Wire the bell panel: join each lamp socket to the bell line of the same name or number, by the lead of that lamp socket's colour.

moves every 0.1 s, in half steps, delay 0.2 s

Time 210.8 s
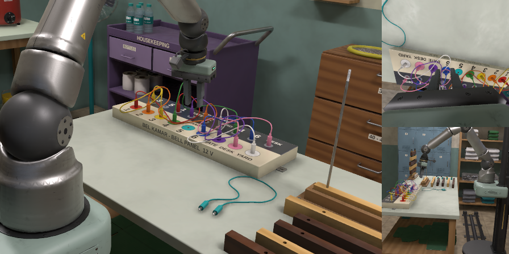C521 R512601554505599511409499541024e465496485

R511506393464504518500
R512512394465502517500
R515516395465502517500
R513522396465502517500
R513528399465502517500
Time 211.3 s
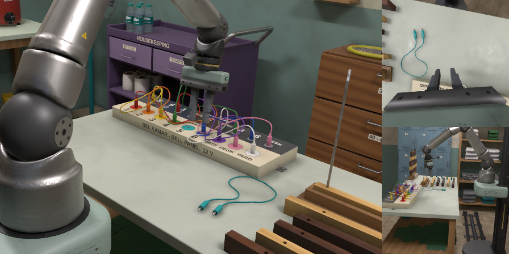C521 R515603525489597479410500543024e469495482

R512536402465502517500e526532528
R513546406465502517500
R510556416467502515500
R511566424467502515500
R509570443471502515500
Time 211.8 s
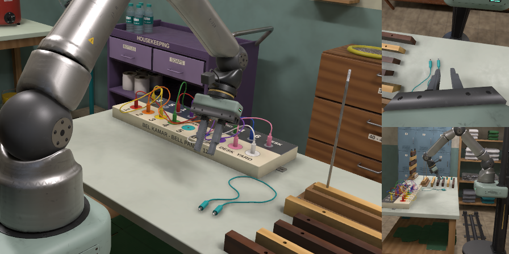C521 R518613498474583450411500545024e477502487

R507568464478502510500
R502550482487500506500
R502530492492500503500
R501514497
hold
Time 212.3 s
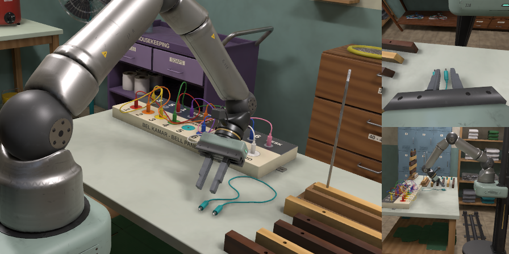C521 R520629486465567435412499547024e488520497

hold
hold
R500510500
R498522501
R499530503
R501532502
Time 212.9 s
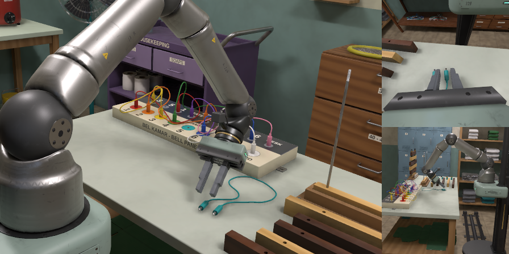C521 R520631486465567434412500547024e489522498

R500524500500498500500
R499512498
R500504500
R500502500
hold
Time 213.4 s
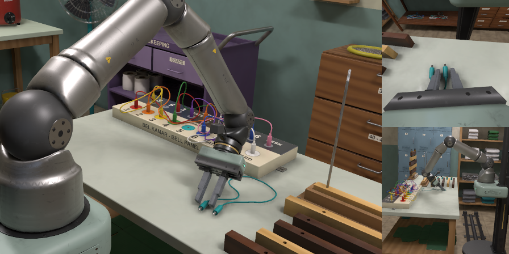C521 R520638486466567434411500546024e490527500

R500500500500500500476
hold
hold
hold
hold
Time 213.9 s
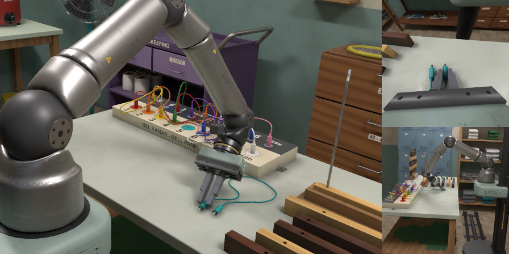C521 R520638486466567434411500546011e490527500

hold
R499486503503500498500
R497468507508500497500
R497444517514500493500
R498428528520500491500
R495424542525500487500
R493428553530500484500
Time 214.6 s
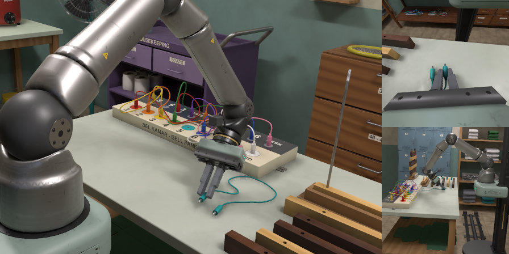C521 R520631488468572438411500546011e487519497

R491434564532500483500
R492440573533500485500e455446463
R491450579531500486500
R489458583530500484500
R491464586532500483500
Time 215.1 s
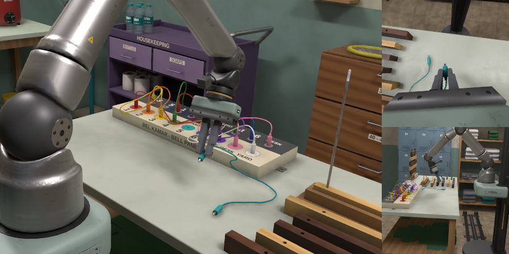C521 R518612504480590461411500546011e476499485

R491468589533500485500
R491474589533500485500
R490478592532500483500
R489484593532500483500
R489490593533500485500
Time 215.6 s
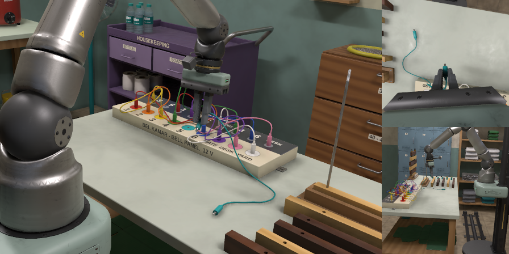C521 R515602528494599490411500546011e468492479

R491494593533500485500
R490500594534500482500
R490508594534500482500
R490516592532500483500
R491528589532500483500
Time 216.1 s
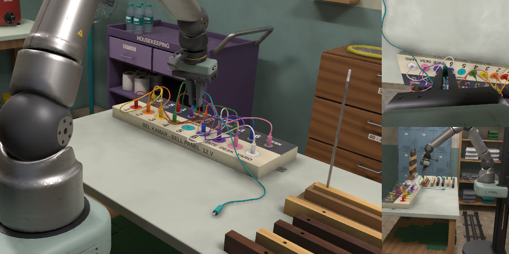C521 R512600554510597521411500546011e463492480

R489538583532500483500
R491552572532498483500
R494562558530498484500
R497562541524500489500
R497556524516500491500
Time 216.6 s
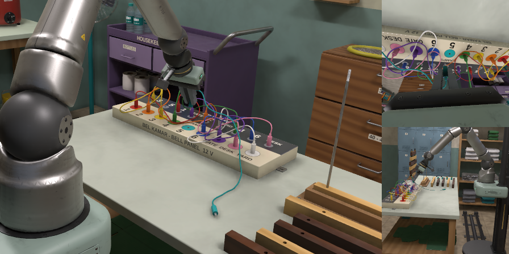C521 R510608577525584548411500546011e462499489

R500540510508500494500
R499524503503500498500
hold
R502504499
hold
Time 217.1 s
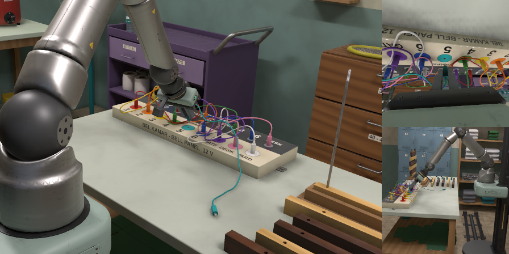C521 R509620584531575559411500546011e467507496

hold
hold
R499510498
R499518498
R499522498
R499520498
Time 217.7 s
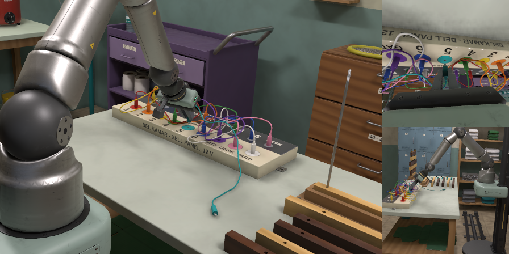C521 R509622583531575559411500546011e467508497

R499518498
R499522498
R499526498
R499530498
R499528498
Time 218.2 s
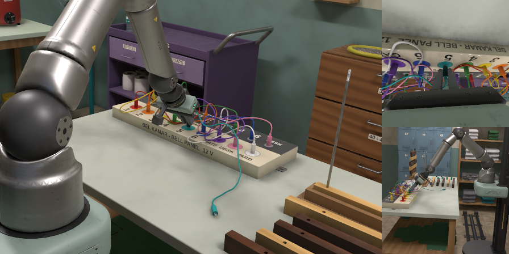C521 R509625583531574560411500546011e469510498

R501522497
R501510497
R502498499
R500494500
hold
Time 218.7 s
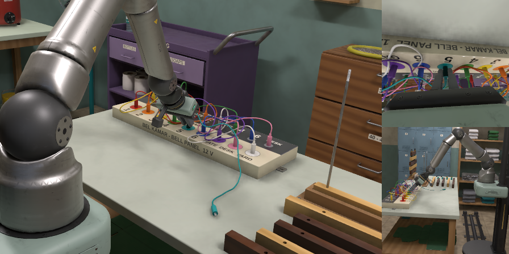C521 R509626583532573560411500546011e469510499

hold
R500498500
R500502500502500499514
hold
hold
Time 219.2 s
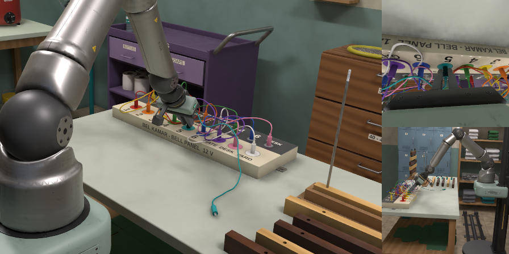C521 R509626583531575559411500546012e468510499

hold
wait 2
R499488491
R496474481
R493454466495498503500
R493442451489496505500
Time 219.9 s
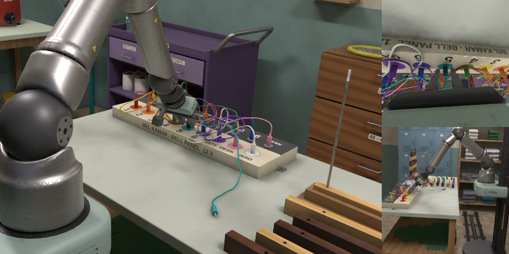C521 R509626583531575559411500546025e468510498

R499440438482492510500
R501448431475490513500
R506458428470490513500
R505464426469488514500
R512470422467488513500
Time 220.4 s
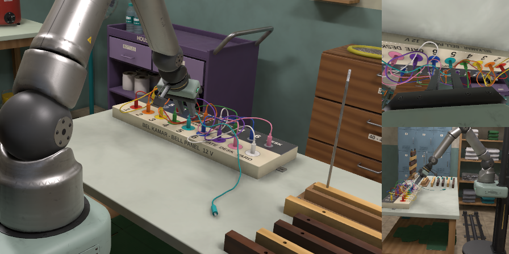C521 R508611569523583550409500541025e468496484

R513476420467488513500
R513480420466488511500e501488477
R515484419466488511500e500492486
R515490419466488511500
R518494417465488509500
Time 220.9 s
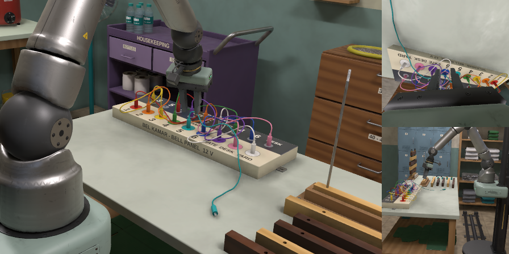C521 R511603547508596525405500530025e469489473

R518498417466488507500
R518500417466488507500
R519506419466488507500
R520510420466488507500
R519514421466488504500
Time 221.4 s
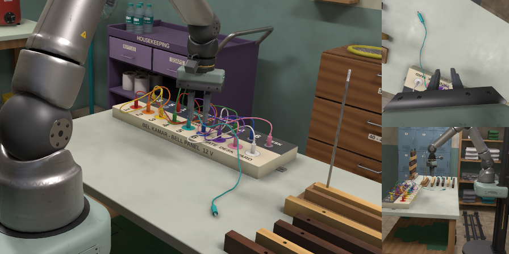C521 R515601524499600494402500519025e471488471

R520520420466488504500
R519526421466488504500
R519530426465488502500
R519536429467488501500
R518544434467488501500
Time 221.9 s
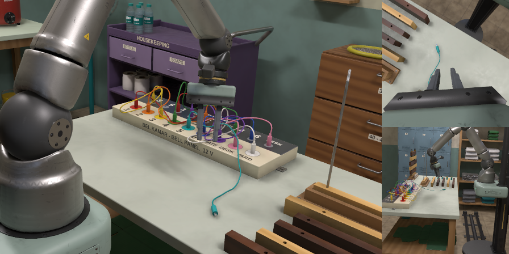C521 R521606502497593463400500508025e475492475

R515554441466488499500
R512560450467488498500
R511564463470488499500
R507562475474490498500
R504548488484494499500
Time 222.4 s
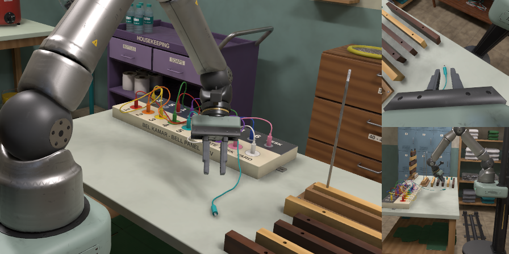C521 R525620485502576435400499496025e480504487

R501528494493496497500
R502512499
R500504500500500500500
R500500500
hold
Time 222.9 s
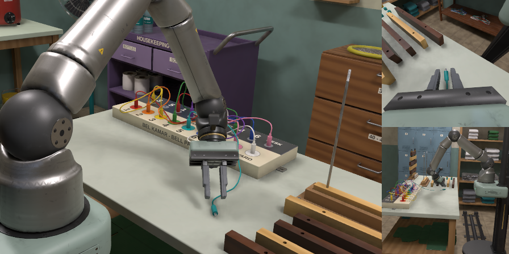C521 R526631481507567426400500490025e482515497

hold
hold
R498512501
R498524501
R498530501
R499530503500498500500
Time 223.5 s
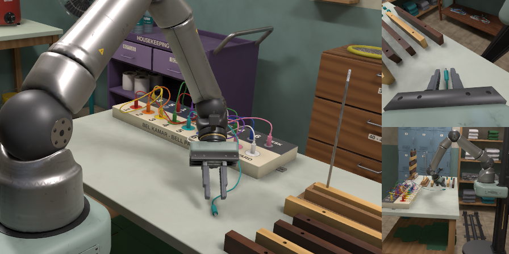C521 R526631481507567426400500491025e482515497

R501522502
R500512500
hold
hold
R500500500500500500475
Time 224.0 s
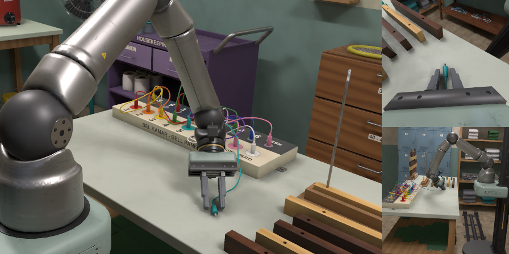C521 R526638482507567426401500490025e484520500

hold
hold
hold
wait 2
R499484503503502501500
R497466509506502501500
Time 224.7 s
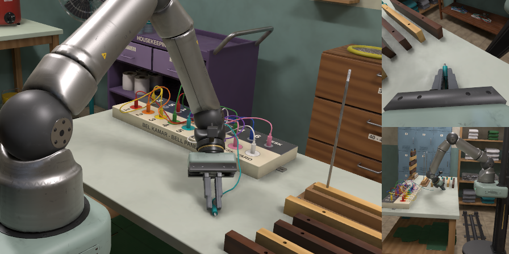C521 R526638482507567426401500490010e484520500

R493446525513504501500
R490432541518506502500
R485428556523508501500
R481432571526508502500
R479440582528508502500
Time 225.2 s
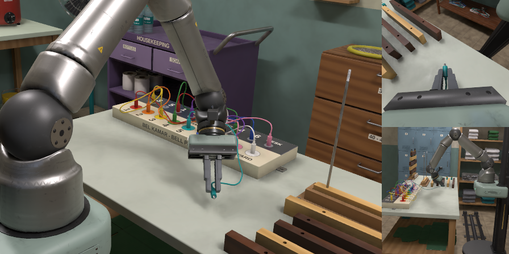C521 R524627487505574432400500493010e481510493

R478450588530508501500
R477458594529510500500
R476462596529510500500
R476468596529508500500e482490495
R475470597529508500500
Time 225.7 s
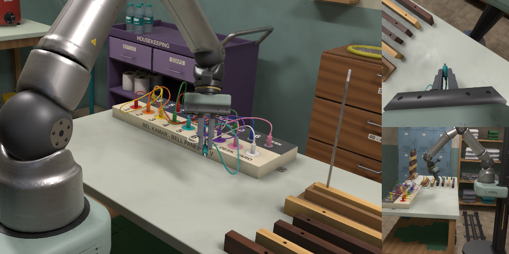C521 R519611510500589454400500501010e476499484

R474474600528508498500
R476478599528508498500
R474482600529508497500
R474484600529508497500
R474488600529508497500
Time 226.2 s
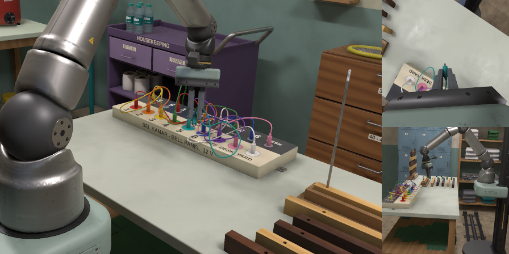C521 R512603537498598479400500509010e473498484

R475490602529508497500
R474492603531508496500
R473494601530508494500
R474498600528508495500
R474500603530508494500
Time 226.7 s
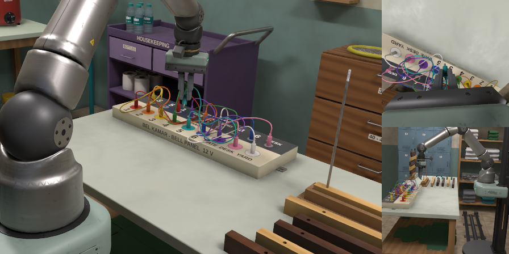C521 R505600565501600507401500517010e470500488

R475504602529510492500
R473508601529508492500
R475514602529508492500
R476520599529508492500
R475526597528508491500
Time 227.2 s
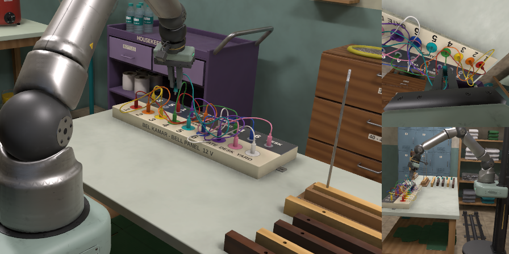C521 R497600593508594532403500525010e465507497

R475534595529508490500
R479546585528508491500
R482556573525508490500
R487558555520506491500
R489554534514504493500
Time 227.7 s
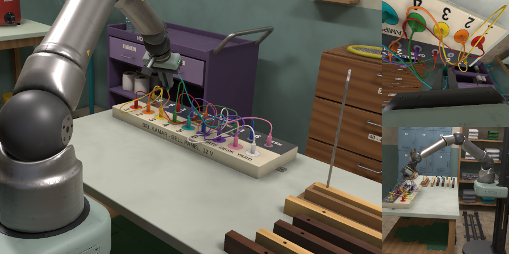C521 R491608620519582554406499533010e457522509

R496538515508502497500
R501522504
R503510501
hold
hold
